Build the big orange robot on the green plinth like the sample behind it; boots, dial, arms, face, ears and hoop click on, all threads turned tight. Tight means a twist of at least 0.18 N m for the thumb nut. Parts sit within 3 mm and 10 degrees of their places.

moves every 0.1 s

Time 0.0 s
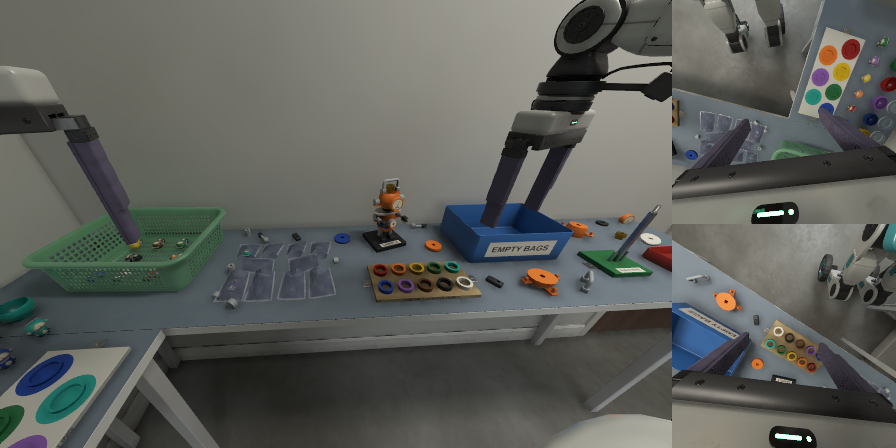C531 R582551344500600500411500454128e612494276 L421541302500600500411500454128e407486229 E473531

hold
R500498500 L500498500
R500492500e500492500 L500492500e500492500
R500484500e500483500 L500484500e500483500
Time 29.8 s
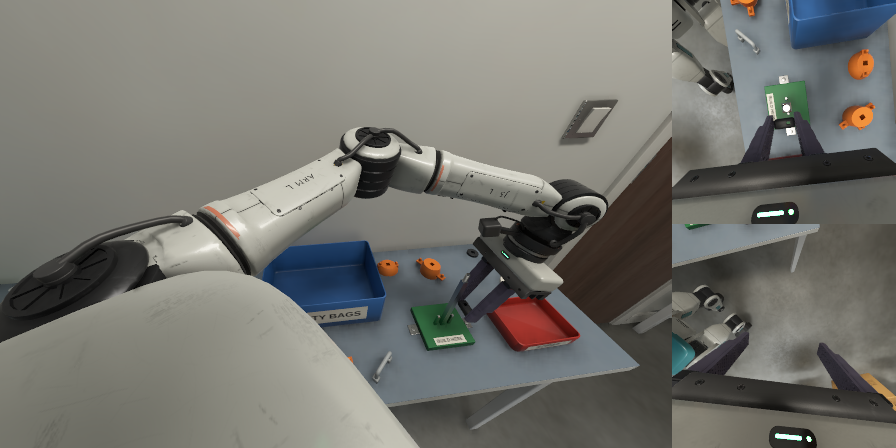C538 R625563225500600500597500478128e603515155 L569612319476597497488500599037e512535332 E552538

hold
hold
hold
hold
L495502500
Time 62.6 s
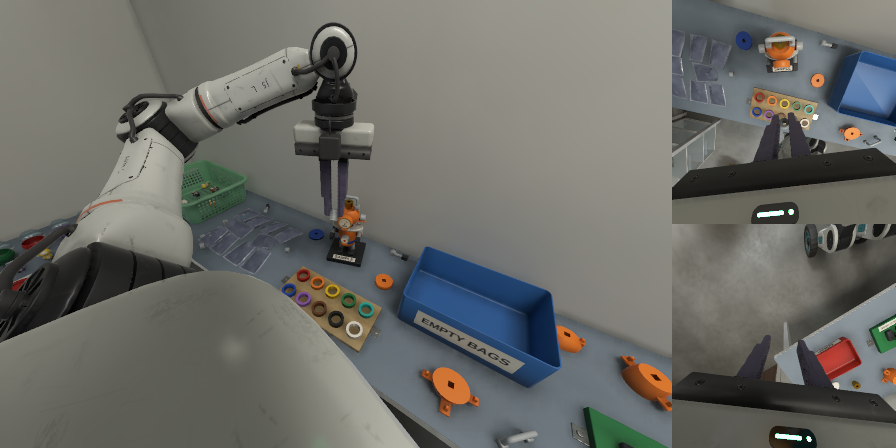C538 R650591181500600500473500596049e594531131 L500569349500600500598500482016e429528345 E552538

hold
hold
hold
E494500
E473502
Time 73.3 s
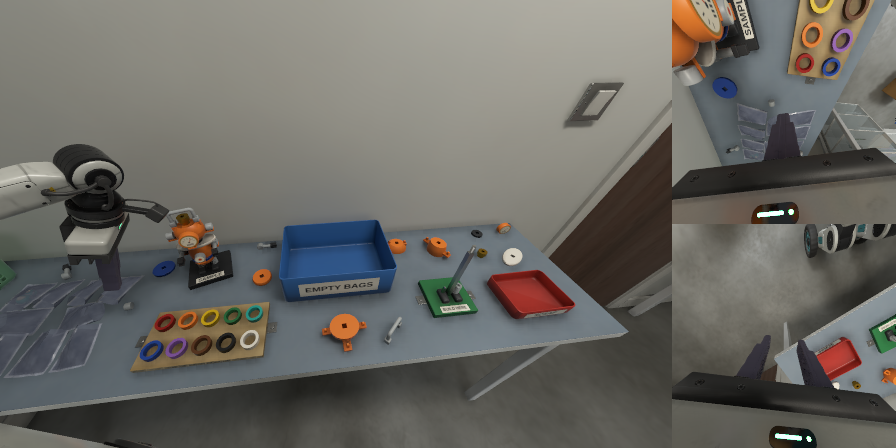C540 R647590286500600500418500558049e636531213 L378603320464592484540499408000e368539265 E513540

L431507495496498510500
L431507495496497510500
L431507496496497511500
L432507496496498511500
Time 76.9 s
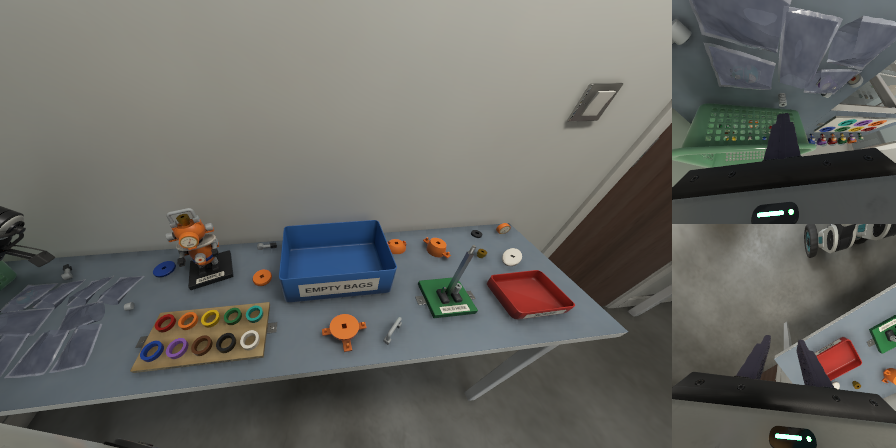C540 R647590286500600500418500558049e635531213 L294615311438571466548500412000e371543272 E513540

L514483508
L508490504
hold
hold
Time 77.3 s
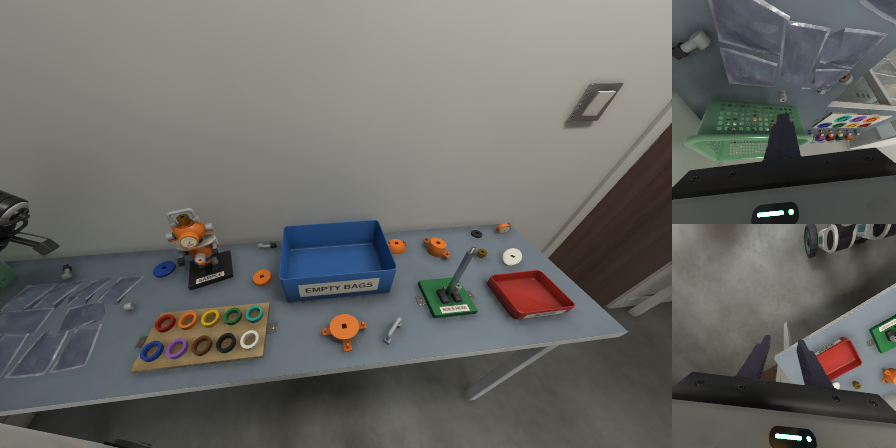C540 R647590286500600500418500558049e635531213 L298610313438570466548500412000e370542271 E513540

hold
hold
hold
L499495500501501499500
L497491499502503497500
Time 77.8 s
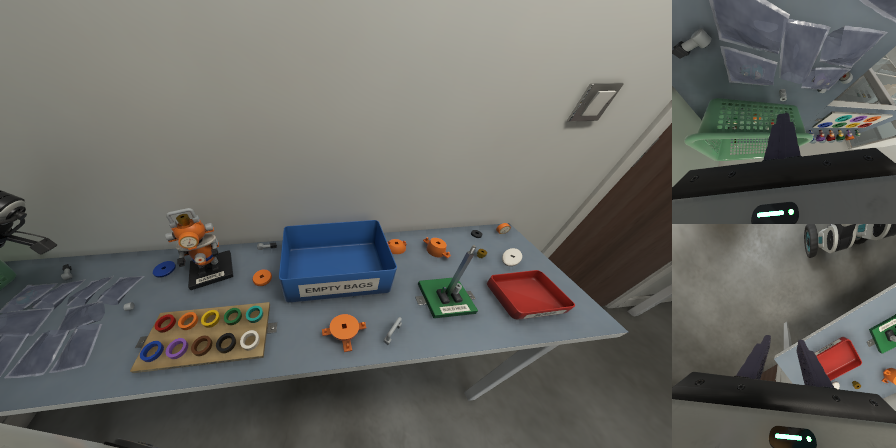C540 R647590286500600500418500558049e635531213 L297609313438571467547500412000e370541270 E513540

L493497496503505493500
L490508495504508490535
L489514495505509488500
L489516495505510488500
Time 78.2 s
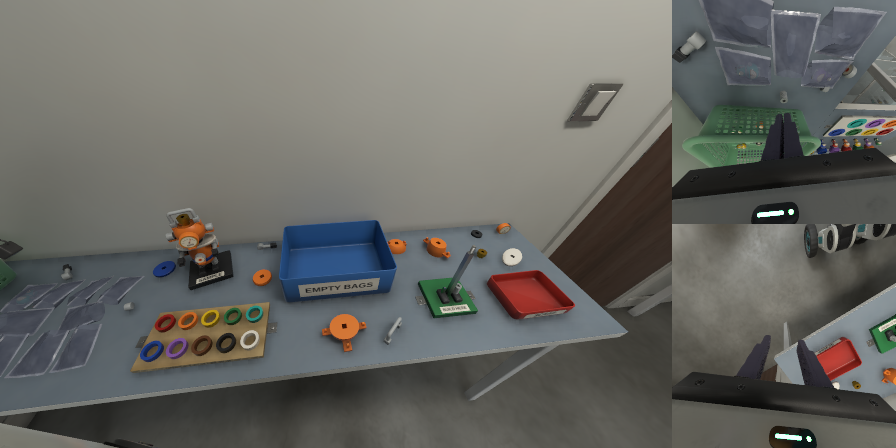C540 R647590286500600500418500558049e636531213 L293612311447582479536500407014e367541263 E513540

L490516495505510488500
L491515494504509488500
L492512495503507490500
L494508498502506493500
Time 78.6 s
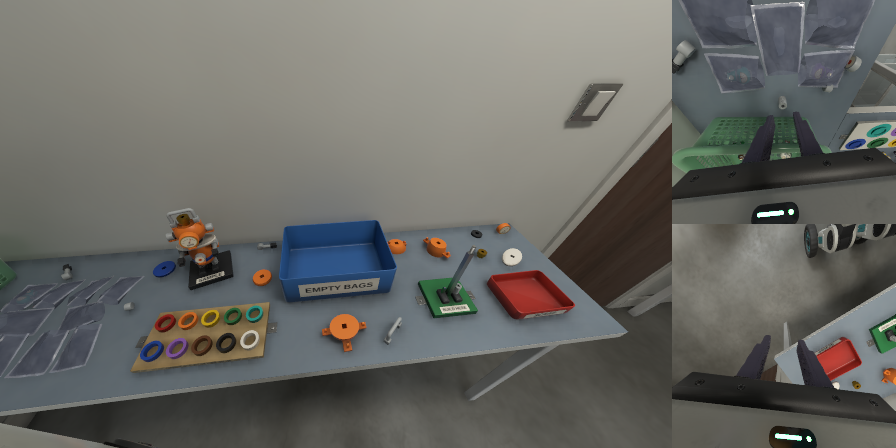C540 R647590286500600500418500558049e636531213 L290618309459591490524500403035e367541261 E513540

L497504499
hold
hold
L500511500500499500500
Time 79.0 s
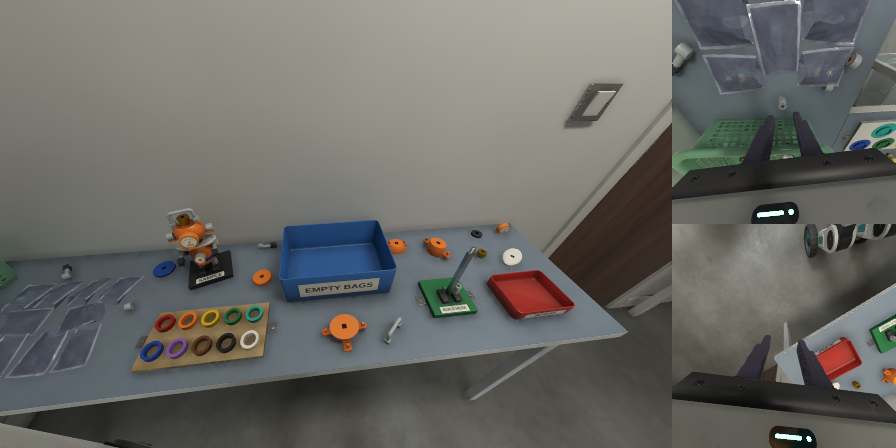C540 R647590286500600500418500558049e635531213 L289619309460591491523500403035e367541262 E513540

L500522500
L500524500500499500500
L500519500
L500511500
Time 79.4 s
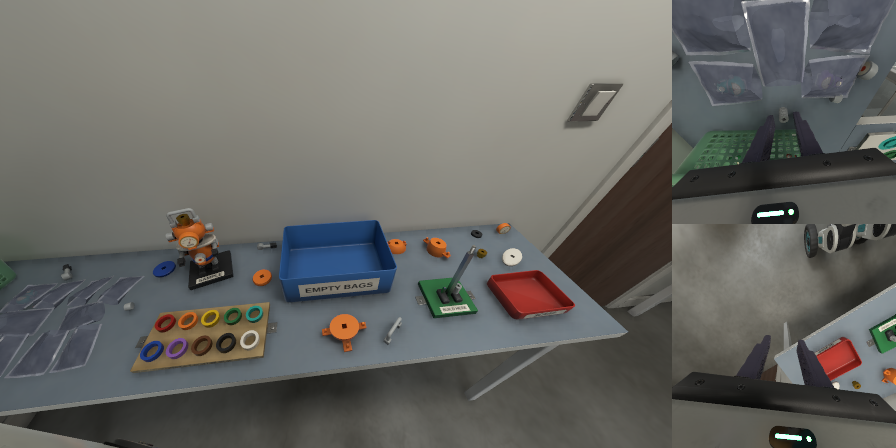C540 R647590286500600500418500558049e635531213 L289628309460591490524500403035e369544267 E513540

hold
hold
L500499500500500500472
hold
L500500500
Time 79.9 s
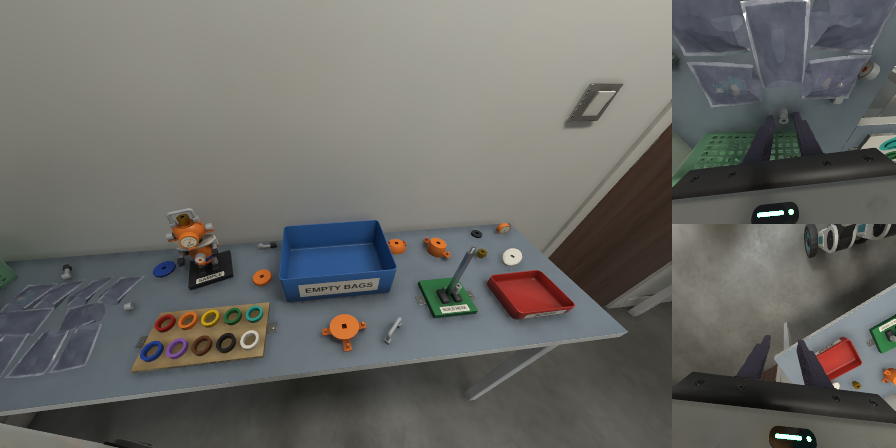C540 R647590286500600500418500558049e635531213 L289629309460591490524500403026e369544267 E513540

hold
hold
hold
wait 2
L502489500
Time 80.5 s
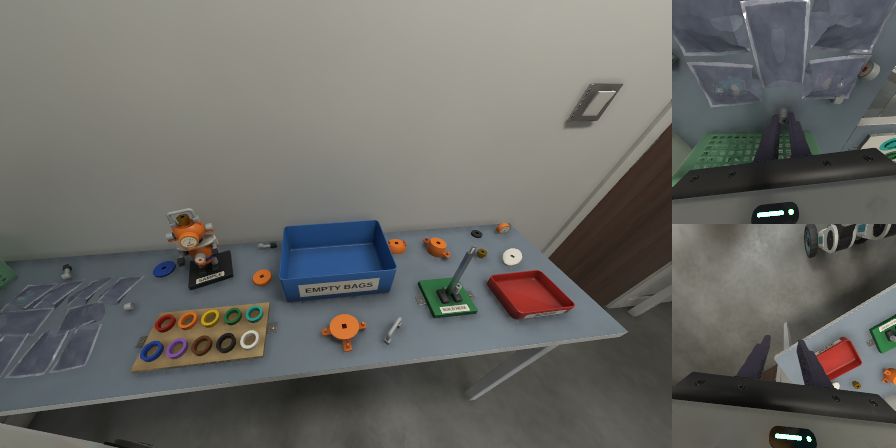C540 R647590286500600500418500558049e636531213 L289628309460591490524500403016e369544267 E513540

L507479500
L519478498
L531482498
L540485498
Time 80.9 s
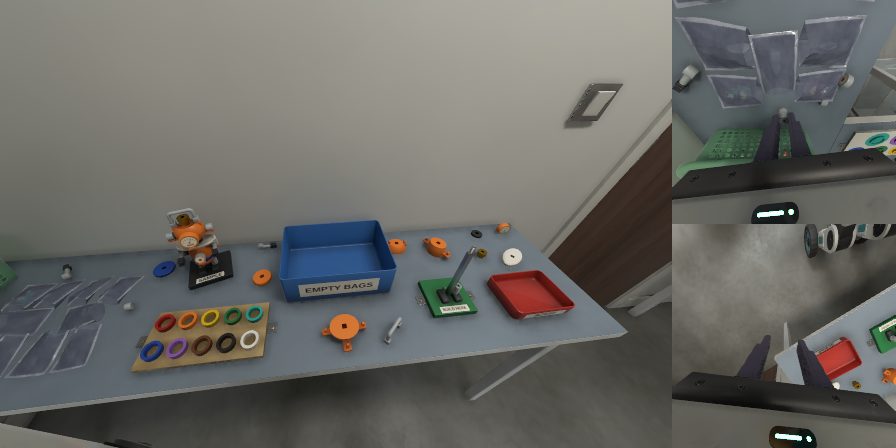C540 R647590286500600500418500558049e636531213 L299619309460591491524501403016e365541254 E513540

L552489498e496503466
L562493497e497504470
L566498496e498501478
L567501496e500501486
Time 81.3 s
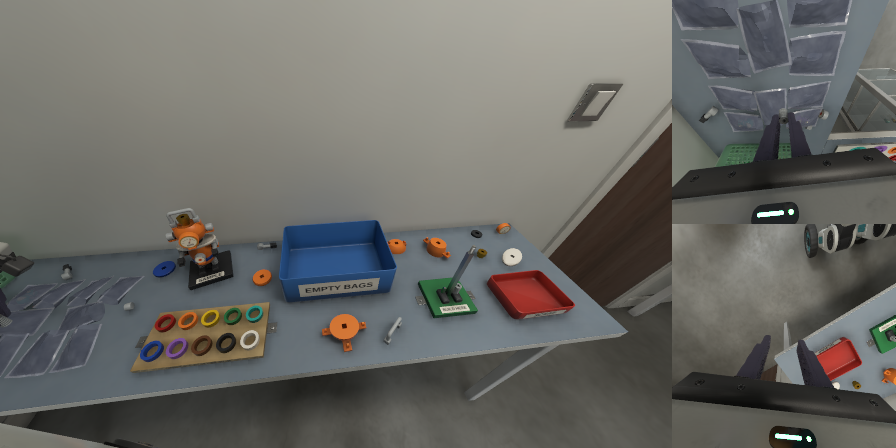C540 R647590286500600500418500558049e635531213 L325616307459591491524501403016e363542241 E513540

L567502496
L567502497
L568503496
L568503496e500500511
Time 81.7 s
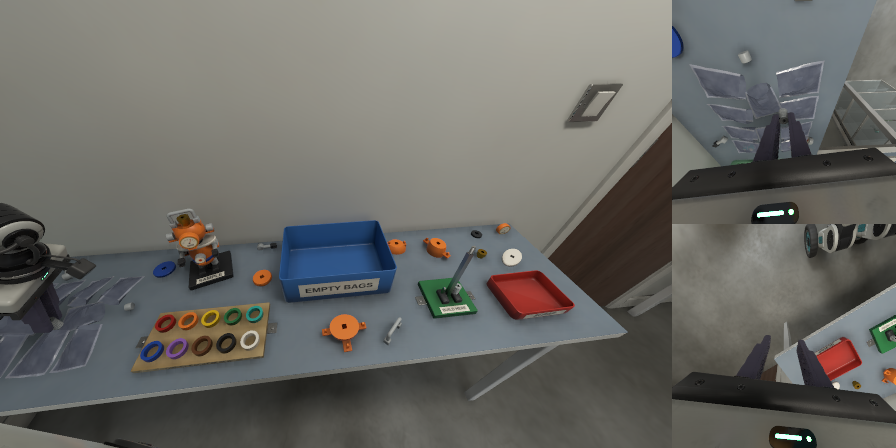C540 R647591286500600500418500558049e635531213 L354616306459591491524501403016e363542240 E513540

L567503495e501502518
L567503496
L568503496
L568503496
